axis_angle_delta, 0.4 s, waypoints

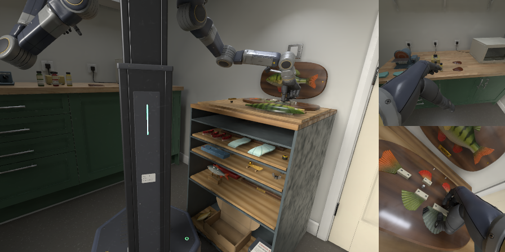R 54 -757 892, -1 1 -100, 43 -90 -1, 13, tips 17 27 106, 17 67 108, 7 43 72, -10 41 63, -21 39 57. L 400 318 1209, 51 -39 -76, -77 -61 -21, 96, tips 15 12 123, 21 -106 124, 4 -106 125, -13 -107 122, -28 -104 102. Base. Camera -754 39 1010, 92 -29 -26, -29 -96 4

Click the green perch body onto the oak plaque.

right position: 0.0 0.0 3.7; gripper: 1.3; thumb: -0.1 0.0 0.0; index: 0.0 0.0 -0.1; middle: -0.1 0.1 0.2; ring: 0.0 0.0 0.3; little: 0.0 0.0 0.2
left position: 0.0 0.0 0.0; rotation: -0.85 -0.53 0.02 0.1
base: 0.0 0.0 0.0
